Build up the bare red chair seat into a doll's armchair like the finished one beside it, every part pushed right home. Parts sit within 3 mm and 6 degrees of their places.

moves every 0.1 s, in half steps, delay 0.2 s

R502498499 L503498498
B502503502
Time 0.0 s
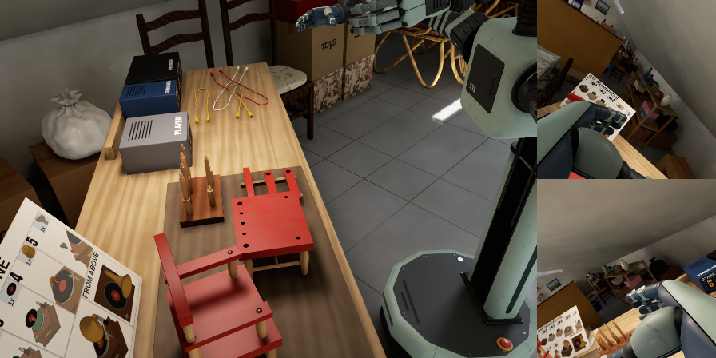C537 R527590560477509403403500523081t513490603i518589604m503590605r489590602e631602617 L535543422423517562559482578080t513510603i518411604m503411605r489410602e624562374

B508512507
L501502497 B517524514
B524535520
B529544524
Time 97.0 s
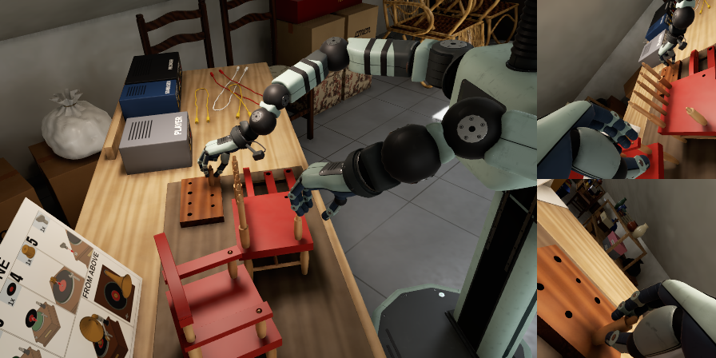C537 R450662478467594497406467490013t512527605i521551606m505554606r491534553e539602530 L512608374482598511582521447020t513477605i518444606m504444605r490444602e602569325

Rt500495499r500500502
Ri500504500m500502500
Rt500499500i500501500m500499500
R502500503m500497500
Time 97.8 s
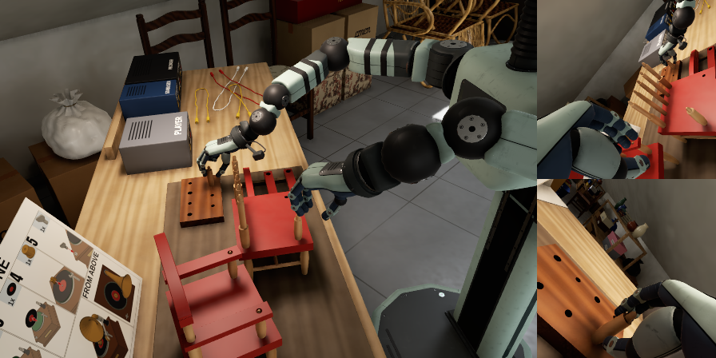C537 R450663478467594496406467490023t512521605i520557605m505557605r491534555e539603530 L512608374482598511582521447020t513477605i518444606m504444605r490444602e602569325

Rt501505500i500496500m500495500
Rt500505500i500496500
Rt500505500i500495500m500495500
Rt500504500i500495500m500495500
Rt500499500i500495500m500495500
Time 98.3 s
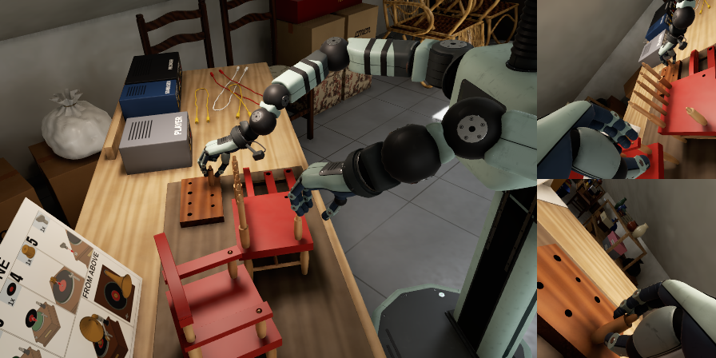C537 R450663478467594497406467490015t513526605i520553605m505553605r491534555e539603530 L512608374482598511582521447020t513477605i518444606m504444605r490444602e602569325

Rt500504498i499499499m500499499
Rt501509497i499498499m500499498r500500498
Ri499499499
Ri500497499m500497499r500500498
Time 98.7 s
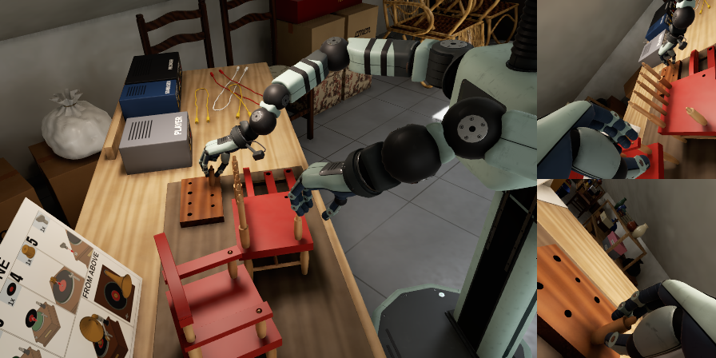C537 R450662478467594496406467490012t512525605i520550606m505549606r491534555e539602530 L512608374482598511582521447020t513477605i518444606m504444605r490444602e602569325

Rr500500498
Rt501506499r500500498
Rr500500498
hold
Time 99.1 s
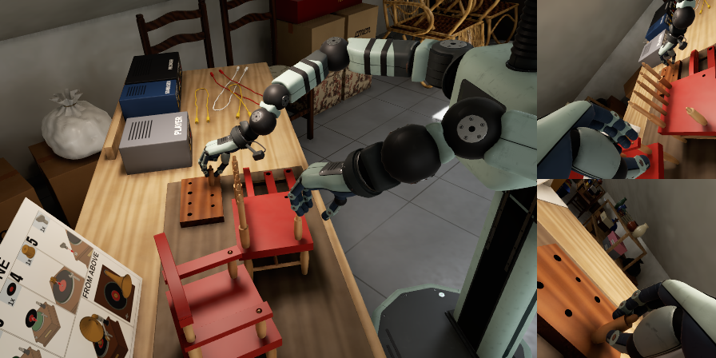C537 R450663478467594497406467490010t513528604i520551605m505551605r491534553e539603530 L512608374482598511582521447020t513477605i518444606m504444605r490444602e602569325

Rr500501498
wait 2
R503482501r500501498
R503466501
R505456497
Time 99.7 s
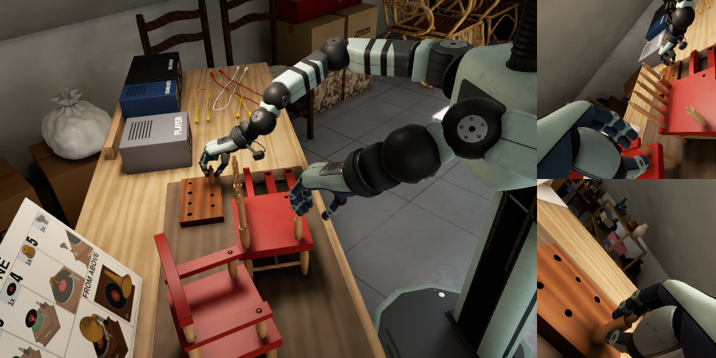C537 R450663479467594497406467490011t513528605i520551605m505551605r491535549e539603530 L512608374482598511582521447020t513477605i518444606m504444605r490444602e602569325

R511454491500498500500
R532446476502494499500e500480504
R552438459501490497500e503476505
R565436448501488494500e502472499
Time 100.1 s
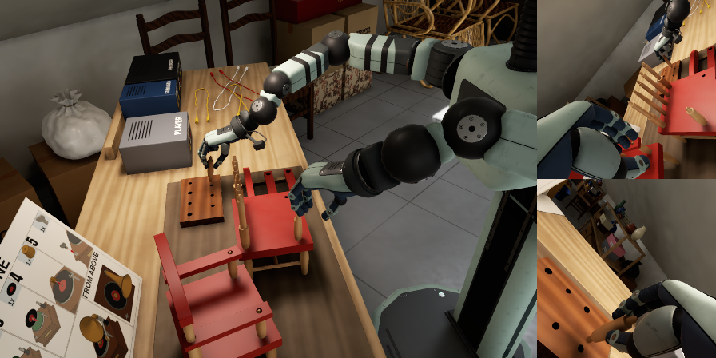C537 R451654477467594496406467489010t513528605i520551605m505551605r491536548e539599531 L512608374482598511582521447020t513477605i518444606m504444605r490444602e602569325

R570438443503486493500
R574444440503486493500
R574448438501484494500
R576450437501484494500
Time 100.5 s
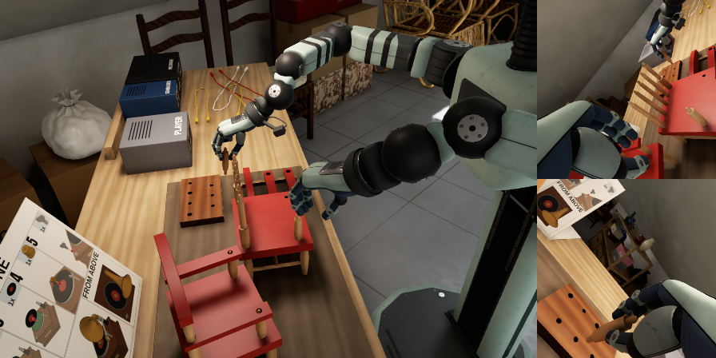C537 R465641466471596495406471480010t513528605i520551605m505551605r491536548e540593532 L512608374482598511582521447020t513477605i518444606m504444605r490444602e602569325

R577454438503484493500
R579460435503484493500e488470461
R581472433503484493500e490464457
R581490433502484492500e491462454
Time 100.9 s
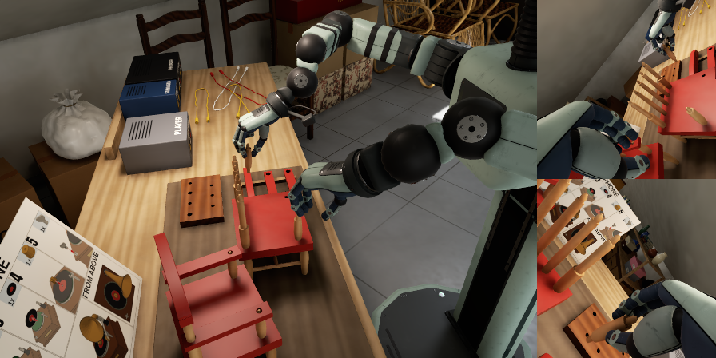C537 R481631453476597493408475469010t513528605i520551605m505551605r491536548e539585528 L512608374482598511582521447020t513477605i518444606m504444605r490444602e602569325

R578508436502484492500e492462453
R561526451501488494500e494474459
R538534470501492497500
R519524488
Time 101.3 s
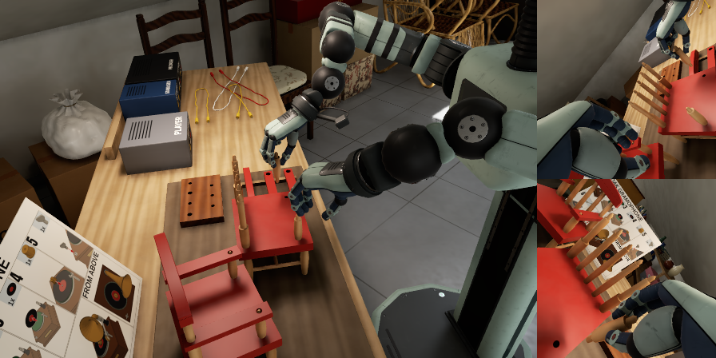C537 R497630439481598492411480459010t513528605i520551605m505551605r491536548e537577519 L512608374482598511582521447020t513477605i518444606m504444605r490444602e602569325

hold
hold
hold
R501498502
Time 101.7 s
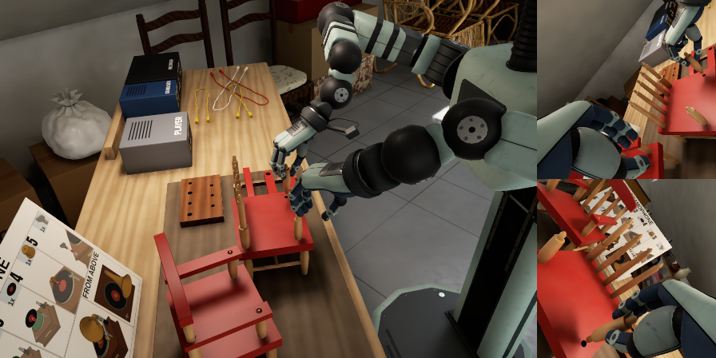C537 R501635436482598492412481457010t513528605i520551605m505551605r491536548e536576515 L512608374482598511582521447020t513477605i518444606m504444605r490444602e602569325

hold
hold
R499498503
hold
hold
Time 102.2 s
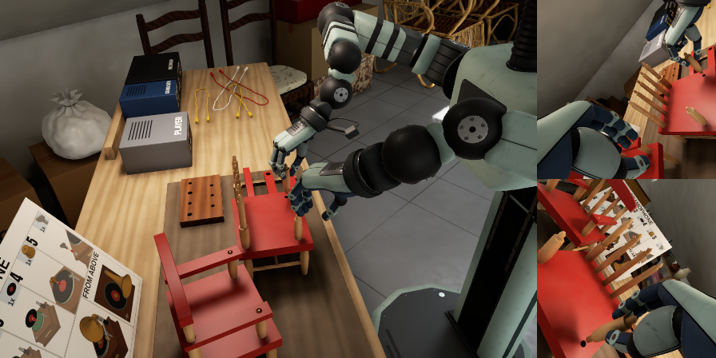C537 R500635436482598492412481457010t513528605i520551605m505551605r491536548e536576515 L512608374482598511582521447020t513477605i518444606m504444605r490444602e602569325

hold
R503502501
R503506501503500501500
R503510501506500501500
R501510502
R501510502503500501500
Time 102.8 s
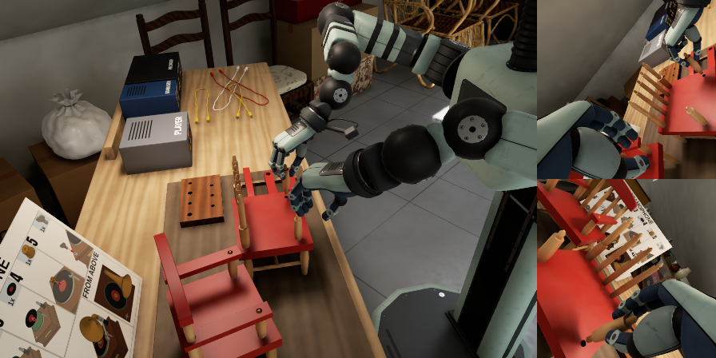C537 R500635436482598493412481457010t513528605i520551605m505551605r491536548e536576515 L512608374482598511582521447020t513477605i518444606m504444605r490444602e602569325

R502510503
R504510502
R504512502
R503512501
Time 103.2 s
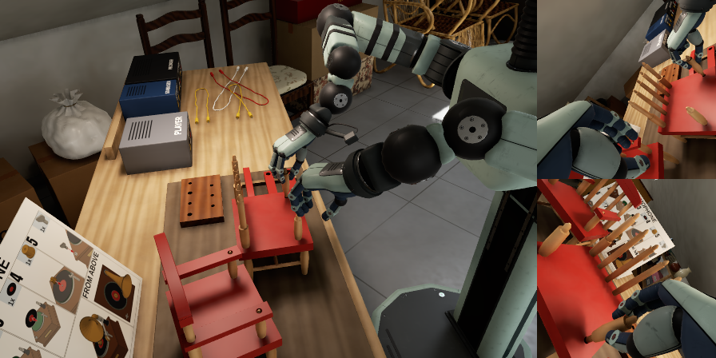C537 R500638436482598495412482456010t513528605i520551605m505551605r491536548e535577513 L512608374482598511582521447020t513477605i518444606m504444605r490444602e602569325

R501510502
R501510502
R501510502
R504508502
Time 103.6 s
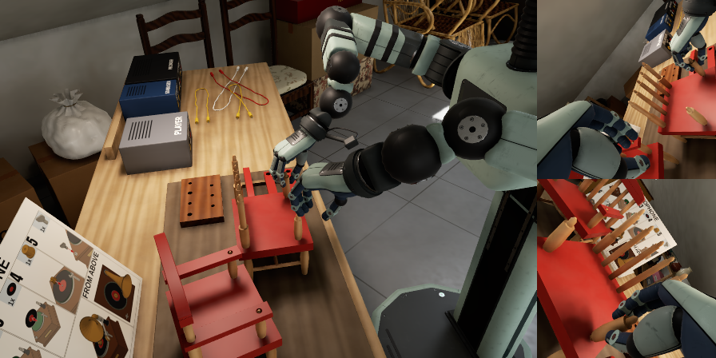C537 R500640436482598496412482456010t513528605i520551605m505551605r491536548e535578513 L512608374482598511582521447020t513477605i518444606m504444605r490444602e602569325

hold
hold
R501500502
Rt500506498i499497499
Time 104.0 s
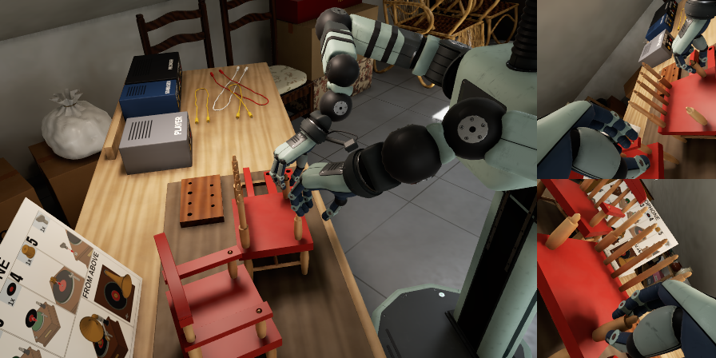C537 R500642436482598495412482456010t513528605i520551605m505551605r491536548e534579513 L512608374482598511582521447020t513477605i518444606m504444605r490444602e602569325

Rt500503499i499498499m500499499
Rt500499500i501500500m500501500
Ri500501500
Rt500499500m500501500
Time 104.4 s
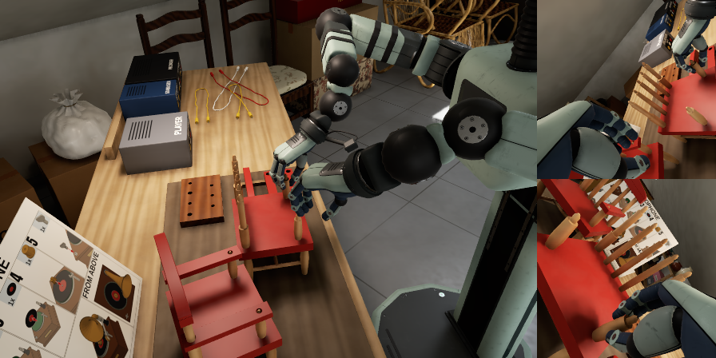C537 R500642436482598495412482456010t513528604i520551605m505551605r491536548e534579513 L512608374482598511582521447020t513477605i518444606m504444605r490444602e602569325

Rt500499500i500501500m500501500
Rt500498500i500502500m500502500
Rt500495500i500505500m500504500
Ri500504500m500504500r500499501
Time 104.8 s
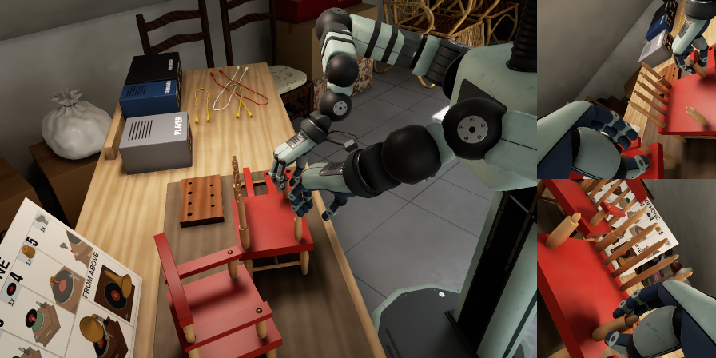C537 R500642436482598495412482456014t513526605i521553605m505552605r491536548e534579513 L512608374482598511582521447020t513477605i518444606m504444605r490444602e602569325

Rt500497500i500502500r500499504
Rr500498505
Rr500499505
Rr500499504
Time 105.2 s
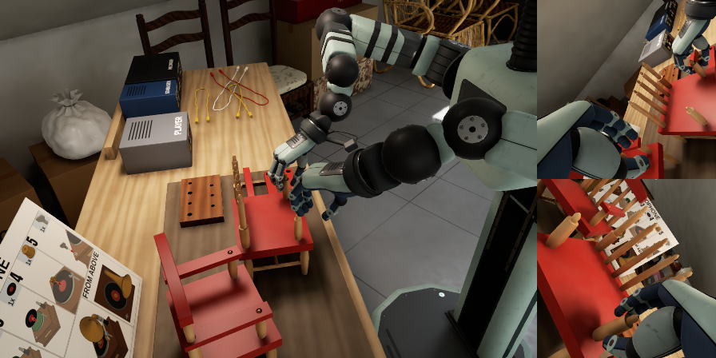C537 R500642436482598495412482456022t513522605i521557605m505556605r491535550e534579513 L512608374482598511582521447020t513477605i518444606m504444605r490444602e602569325

hold
Ri499500500
hold
R495494515498502501500t500496500i500504500m500504500
R483488534498504501500t500493500i500507500m500507500
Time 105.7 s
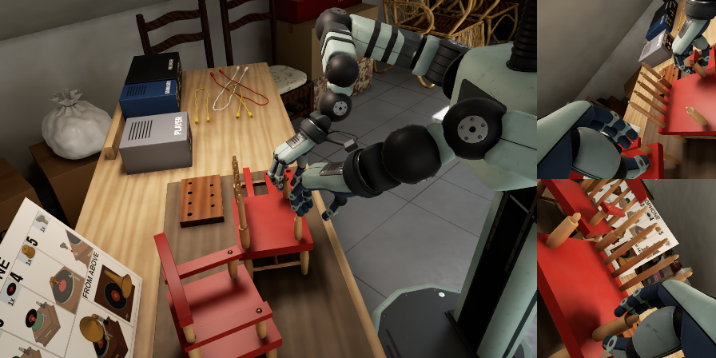C537 R500642436482598495412482456022t512522605i520556605m505557605r491534555e534579513 L512608374482598511582521447020t513477605i518444606m504444605r490444602e602569325

R471496556499508503500
R464516571498512504500e514530557
R475538581496516505500e518544567
R498548584494518506500
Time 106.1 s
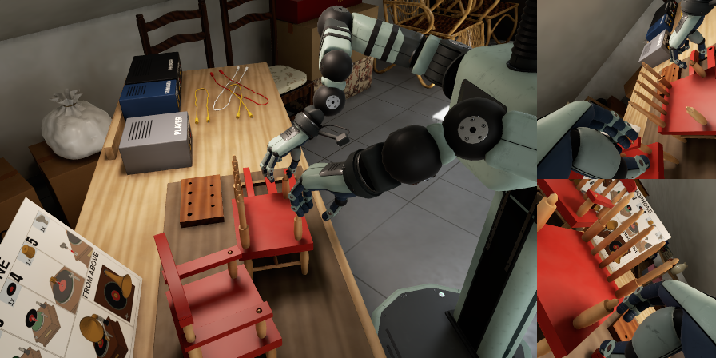C537 R495641444480598495411480460034t512516605i520563605m505563605r491534555e536579519 L512608374482598511582521447020t513477605i518444606m504444605r490444602e602569325

R522552585495518508500
R539552582495518508500
R546552575497518507500
R546554570496518505500
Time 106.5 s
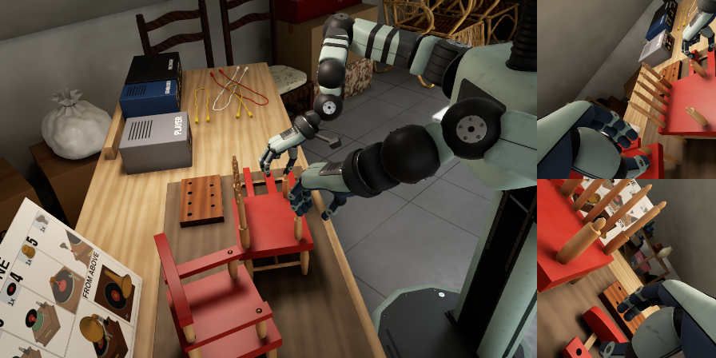C537 R496652462476597495407475472036t512515605i520563605m505563605r491534555e541588533 L512608374482598511582521447020t513477605i518444606m504444605r490444602e602569325

R537554557496514505500
R527550540498510504500
R515532521
R505512509
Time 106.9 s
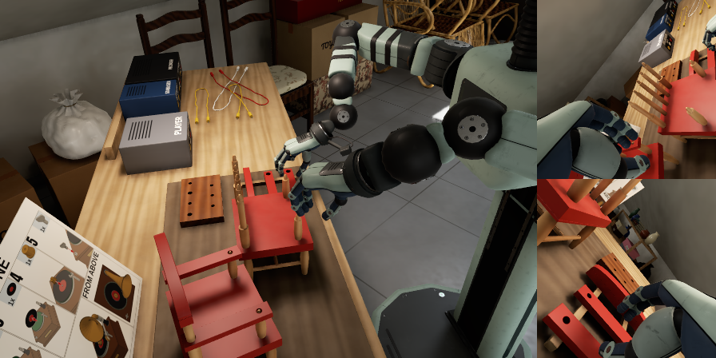C537 R504663475471596495406471484036t512515605i520563605m505563605r491534555e549596545 L512608374482598511582521447020t513477605i518444606m504444605r490444602e602569325

hold
hold
hold
R502498499
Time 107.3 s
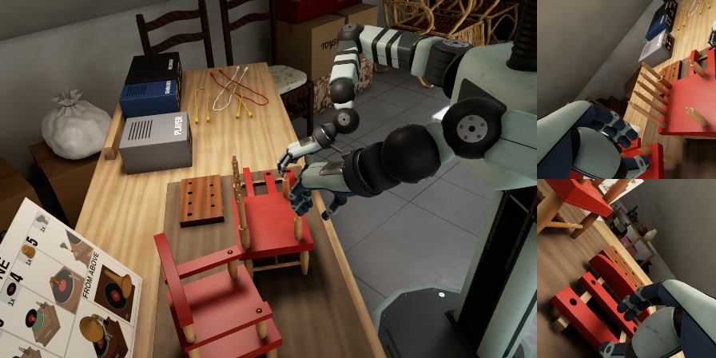C537 R505666477471596495406471485036t512515605i520563605m505563605r491534555e553599548 L512608374482598511582521447020t513477605i518444606m504444605r490444602e602569325

R502502499t500502500i500498500m500498500
R503516498t500505500
R503528498t501510498i500496499m500496499r500500499
R504530500t500501500i500499500m500499500r500500501
R503524501e507520503
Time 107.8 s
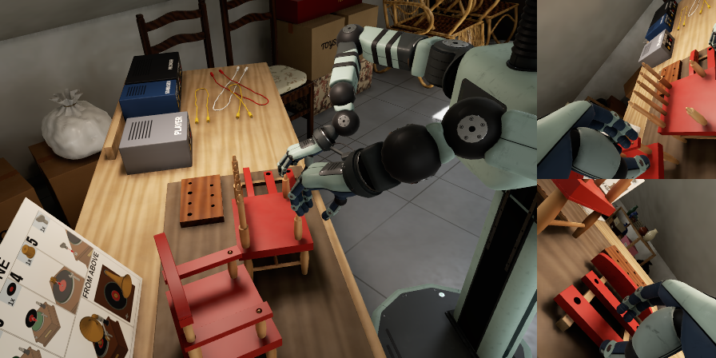C537 R505668476471596495406471485031t512518605i520562605m505562605r491534555e553600548 L512608374482598511582521447020t513477605i518444606m504444605r490444602e602569325

R501512502
hold
hold
hold
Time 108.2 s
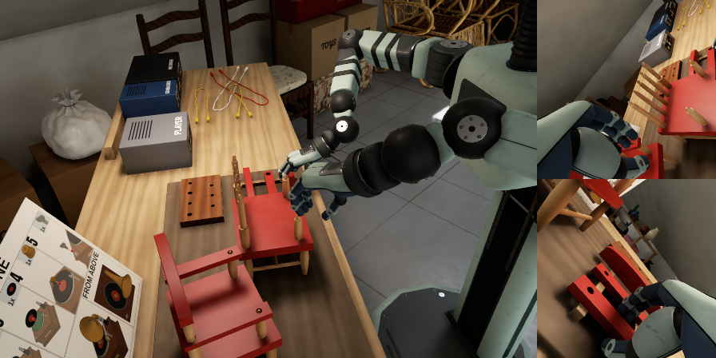C537 R505673477471596495406471485030t512518604i520561605m505561605r491534556e554603549 L512608374482598511582521447020t513477605i518444606m504444605r490444602e602569325

hold
hold
R504500500
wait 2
Rt500501500i499499500m499500500
Rt501509500i499497500m498496501
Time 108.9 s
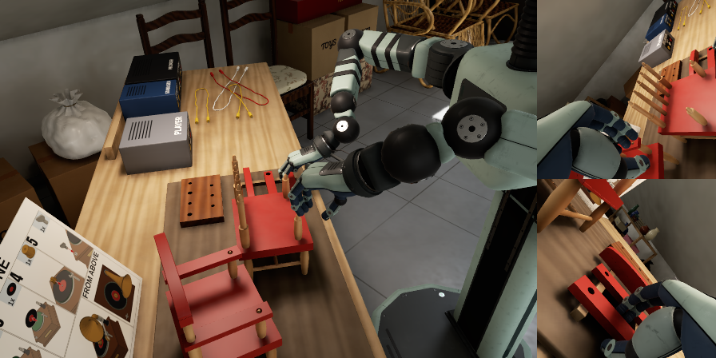C537 R506673476471596495406471485031t512518605i520561605m505561605r491534556e554603549 L512608374482598511582521447020t513477605i518444606m504444605r490444602e602569325

hold
Ri500497501
Rt501507500i500497501m499496501
Rt501511498
Rt501513497i499497500m498496500
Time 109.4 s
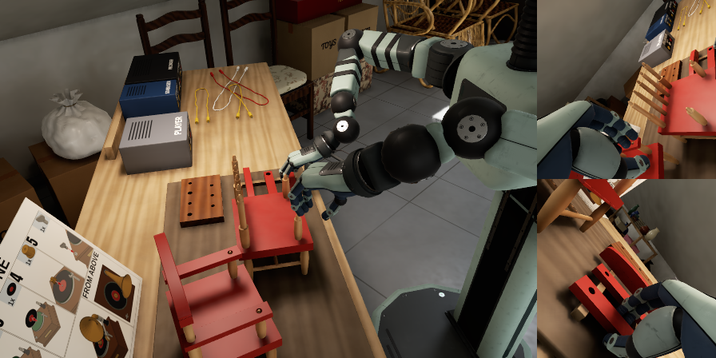C537 R506673476471596495406471485023t513524605i519559606m503559607r491534556e554603549 L512608374482598511582521447020t513477605i518444606m504444605r490444602e602569325

Rt501512497i499497500m499495499
hold
Rt500509498i500497500
hold
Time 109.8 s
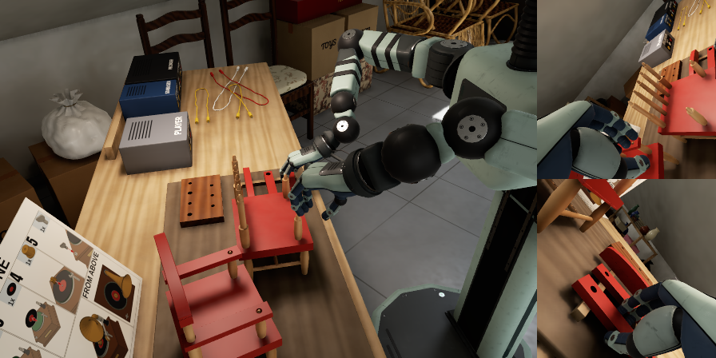C537 R506673476471596495406471485021t514526605i518561607m501559608r491534556e554603549 L512608374482598511582521447020t513477605i518444606m504444605r490444602e602569325

hold
R502480499
R502456496500498500500
R500428488500492500500
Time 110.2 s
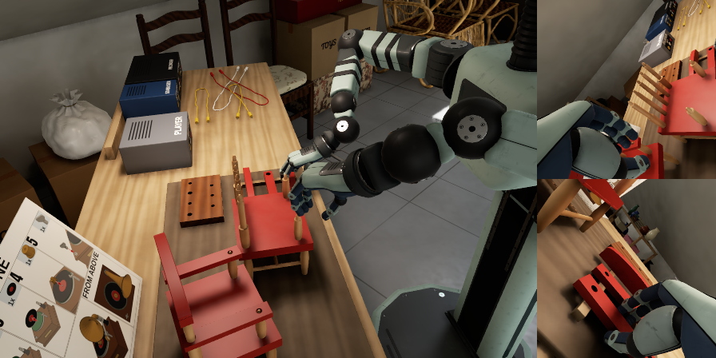C537 R506673476471596495406471485021t514527605i519561607m501559608r491534556e554603549 L512608374482598511582521447020t513477605i518444606m504444605r490444602e602569325

R498412478500486500500
R494406464502476499500e492452486
R492412453502468499500e496462493
R494424448502464499500e499470494
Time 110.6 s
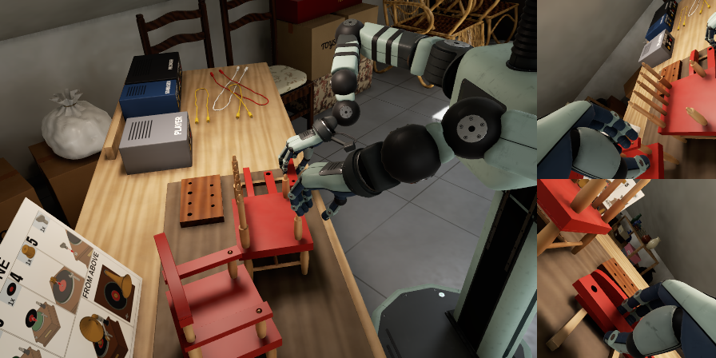C537 R505657472471596492407470478021t514526605i519561607m501559608r491534556e551596547 L512608374482598511582521447020t513477605i518444606m504444605r490444602e602569325

R493434443502462499500e494476490
R492440441500462500500
R489446441500462500500
R490450442500460500500
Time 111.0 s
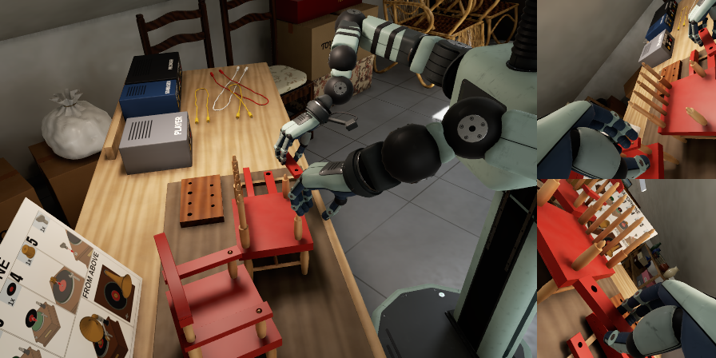C537 R503642461476596487416472454021t514526605i519561607m501559608r491534556e551589545 L512608374482598511582521447020t513477605i518444606m504444605r490444602e602569325

R490452442500462500500
R493454443500462500500
R493454443500462500500
R492454441500462500500
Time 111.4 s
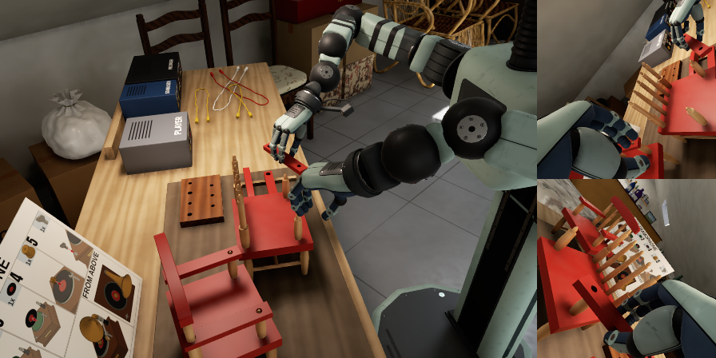C537 R501631448481596481432473432021t514526605i519561607m501559608r491534556e548585541 L512608374482598511582521447020t513477605i518444606m504444605r490444602e602569325

R490456442500462500500
R490456442500462500500e471490450
R490460442500462500500
R492464441499462498500
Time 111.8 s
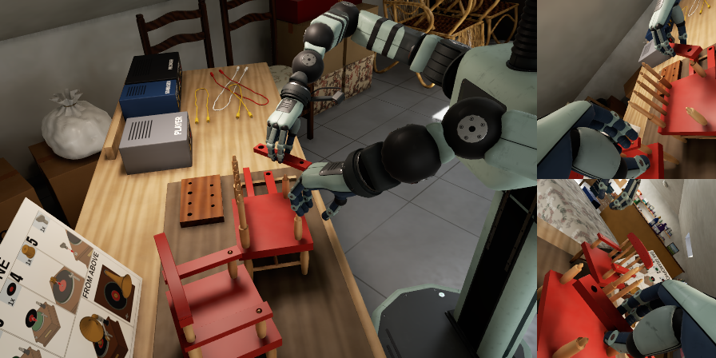C537 R499622435487596477454473415021t514526605i519561607m501559608r491534556e543581534 L512608374482598511582521447020t513477605i518444606m504444605r490444602e602569325

R492466441499462498500
R492470441500462500500
R492476441500462500500
R492482441500462500500
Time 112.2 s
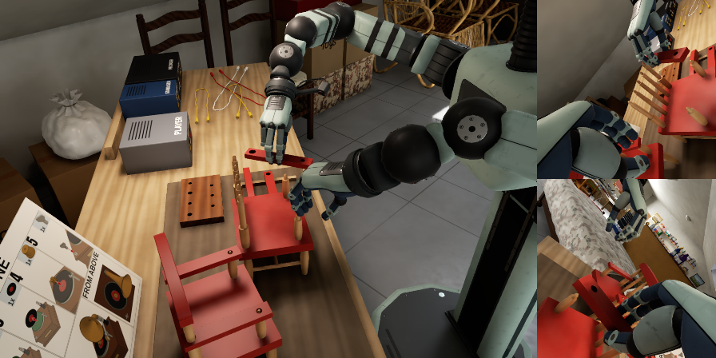C537 R496615423495596474479473406021t514526605i519561607m501559608r491534556e538578521 L512608374482598511582521447020t513477605i518444606m504444605r490444602e602569325

R492486441500462500500
R490494442499462498500
R491502444499464498500
R494514457500472500500
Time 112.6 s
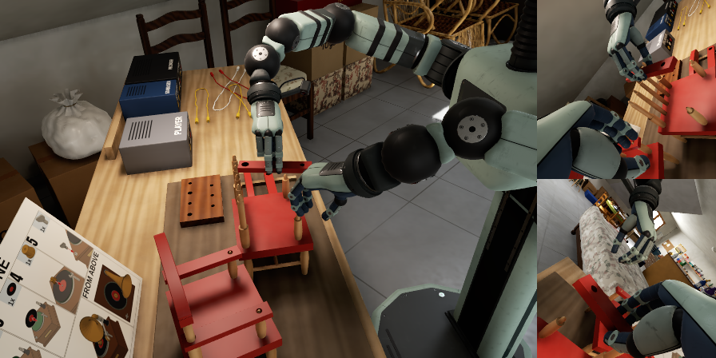C537 R494611410502597474506474404021t514526605i519561607m501559608r491534556e534574503 L512608374482598511582521447020t513477605i518444606m504444605r490444602e602569325

R498520473500482500500
R499514491
R501504502500498500500
hold
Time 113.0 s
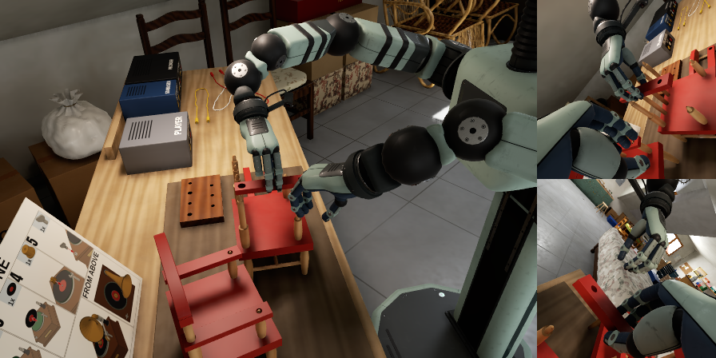C537 R493614401508597475523474406021t514526605i519561607m501559608r491534556e534575485 L512608373482598512582521447020t513477605i518444606m504444605r490444602e602569325

hold
R497502502497498502500
R493506504
R496514505496498500500
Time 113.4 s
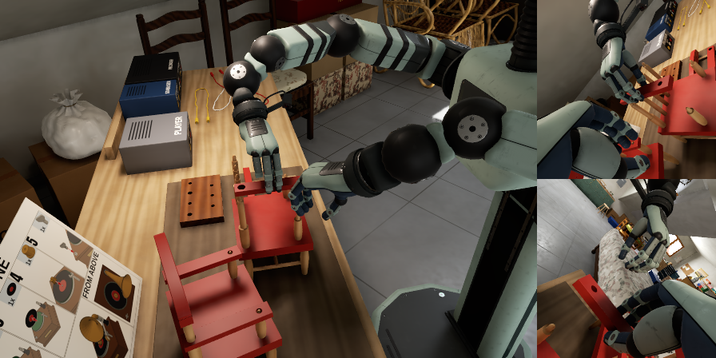C537 R493614401507597475524474406021t514526605i519561607m501559608r491534556e534575484 L512608374482598511582521447020t513477605i518444606m504444605r490444602e602569325

R500522504
R502530503
R502536503
R502544503
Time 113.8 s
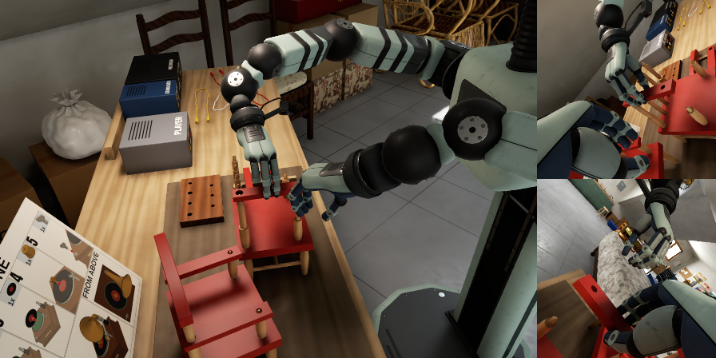C537 R492618401507596473526472408021t514526605i519561607m501559608r491534556e533577484 L512608374482598511582521447020t513477605i518444606m504444605r490444602e602569325

R502546503
R502542503
R502534503
R502520503
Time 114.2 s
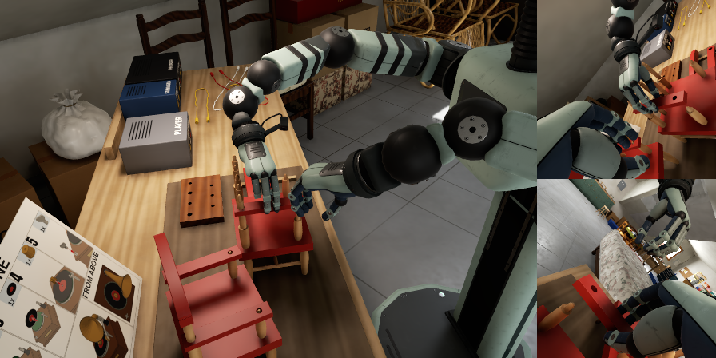C537 R492628401508596473526472407021t514526605i519561607m501559608r491534556e532582485 L512608374482598511582521447020t513477605i518444606m504444605r490444602e602569325

hold
hold
hold
hold
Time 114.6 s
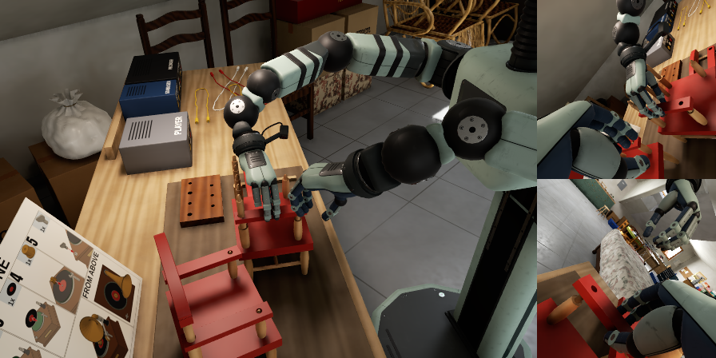C537 R491631401507596473526472407021t514526605i519561607m501559608r491534556e531584485 L512608374482598511582521447020t513477605i518444606m504444605r490444602e602569325

hold
R503498505
hold
hold
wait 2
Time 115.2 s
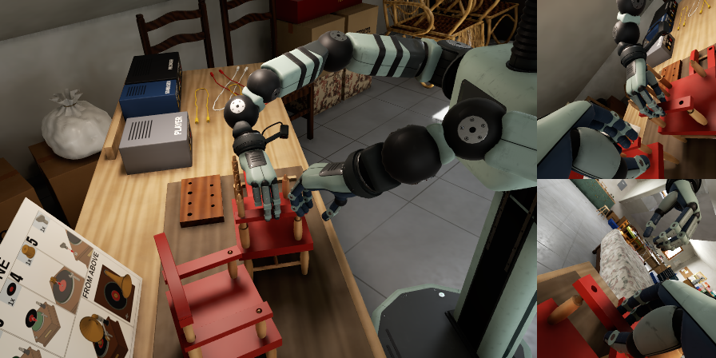C537 R491631402508596473526472407021t514526605i519561607m501559608r491534556e531584486 L512608374482598511582521447020t513477605i518444606m504444605r490444602e602569325

R506500501502500499500
R506504501
R504506502
R504510502
R502510503
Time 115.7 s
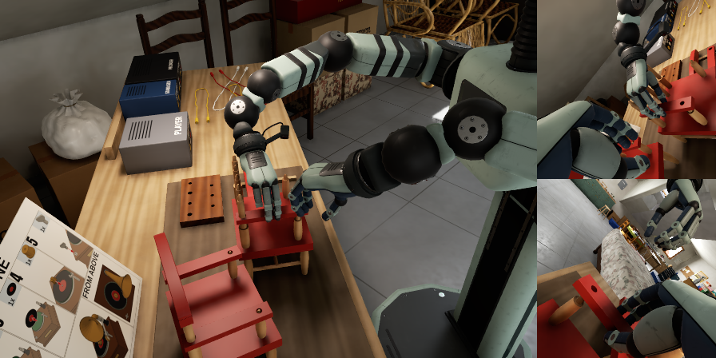C537 R492632402508596474525473407021t514526605i519561607m501559608r491534556e531584485 L512608374482598511582521447020t513477605i518444606m504444605r490444602e602569325

R502512503
R502510503
R504512502
R502508503
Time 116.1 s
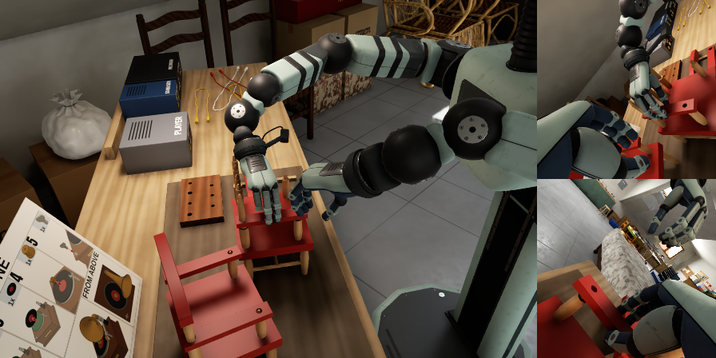C537 R492635402508596474525473407021t514526605i519561607m501559608r491534556e531586485 L512608374482598511582521447020t513477605i518444606m504444605r490444602e602569325

R502504503
hold
hold
Rt499501499i500498500m500497499
